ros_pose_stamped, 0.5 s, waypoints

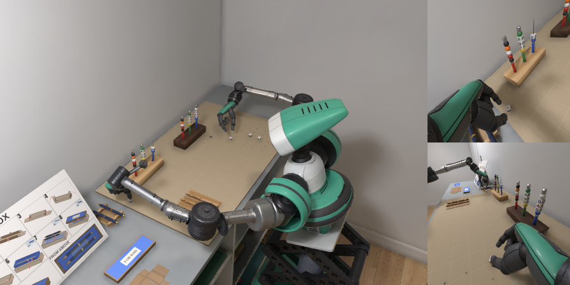R 547 -236 66, -49 42 -77, 64 76 1, 11, tips 15 29 124, 15 65 125, 6 43 74, -10 40 66, -21 39 60. L 666 384 68, -9 -20 -98, -93 38 1, 11, tips 16 -28 124, 15 -65 126, 7 -43 74, -10 -40 66, -21 -39 60. Base. Camera -165 1137 1092, 41 -70 -58, -86 -51 1
right_pose: {position: {x: 0.5466, y: -0.2355, z: 0.0662}, orientation: {x: -0.322, y: -0.884, z: -0.119, w: 0.318}}
right_gripper: {position: 0.0106}
right_thumb: {thumb_x: 0.0151, thumb_y: 0.0287, thumb_z: 0.1244}
right_index: {index_x: 0.0152, index_y: 0.0651, index_z: 0.1250}
right_middle: {middle_x: 0.0062, middle_y: 0.0433, middle_z: 0.0742}
right_ring: {ring_x: -0.0096, ring_y: 0.0400, ring_z: 0.0660}
right_little: {little_x: -0.0209, little_y: 0.0392, little_z: 0.0596}
left_pose: {position: {x: 0.6660, y: 0.3843, z: 0.0679}, orientation: {x: 0.555, y: -0.825, z: 0.058, w: 0.092}}
left_gripper: {position: 0.0113}
left_thumb: {thumb_x: 0.0155, thumb_y: -0.0280, thumb_z: 0.1243}
left_index: {index_x: 0.0149, index_y: -0.0655, index_z: 0.1258}
left_middle: {middle_x: 0.0067, middle_y: -0.0432, middle_z: 0.0738}
left_ring: {ring_x: -0.0095, ring_y: -0.0403, ring_z: 0.0658}
left_little: {little_x: -0.0211, little_y: -0.0387, little_z: 0.0596}
base: {forward: 0.0000, left: 0.0000, turn_left: 0.000}

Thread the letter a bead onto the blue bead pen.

right_pose: {position: {x: 0.5487, y: -0.2556, z: 0.0540}, orientation: {x: -0.299, y: -0.892, z: -0.107, w: 0.321}}
right_thumb: {thumb_x: 0.0152, thumb_y: 0.0286, thumb_z: 0.1244}
right_index: {index_x: 0.0150, index_y: 0.0649, index_z: 0.1249}
right_middle: {middle_x: 0.0061, middle_y: 0.0434, middle_z: 0.0744}
right_ring: {ring_x: -0.0096, ring_y: 0.0400, ring_z: 0.0654}
right_little: {little_x: -0.0209, little_y: 0.0393, little_z: 0.0600}
left_pose: {position: {x: 0.6660, y: 0.3844, z: 0.0680}, orientation: {x: 0.555, y: -0.825, z: 0.058, w: 0.092}}
left_thumb: {thumb_x: 0.0156, thumb_y: -0.0281, thumb_z: 0.1243}
left_index: {index_x: 0.0148, index_y: -0.0653, index_z: 0.1258}
left_middle: {middle_x: 0.0066, middle_y: -0.0433, middle_z: 0.0739}
left_ring: {ring_x: -0.0096, ring_y: -0.0404, ring_z: 0.0652}
left_little: {little_x: -0.0209, little_y: -0.0387, little_z: 0.0596}
base: {forward: 0.0001, left: 0.0000, turn_left: 0.000}
